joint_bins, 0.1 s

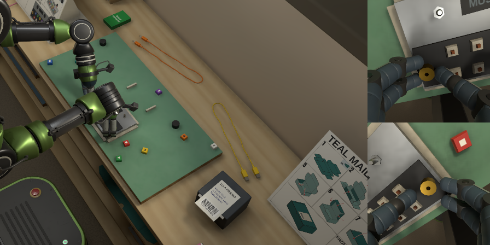R joints -8 -15 99 34 -60 122, 392 -124 58, -1 0 -100, -56 -83 0, 26, tips 0 -23 145, 12 21 147, -12 21 146. L joints -22 -1 86 40 -85 88, 400 19 57, 0 0 -100, -34 -94 0, 12, tips 0 15 145, 12 -14 146, -12 -14 146. Torso joints 804. Base. Camera -7 -851 1215, 42 42 -80, 80 -60 10

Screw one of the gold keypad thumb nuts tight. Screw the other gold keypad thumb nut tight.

128 128 128 128 128 128 53 128 128 128 128 128 128 128 128 128 128 128 128 128 128 128 53 128 129 128 128 128 128 128 127 128 128 128 128 128
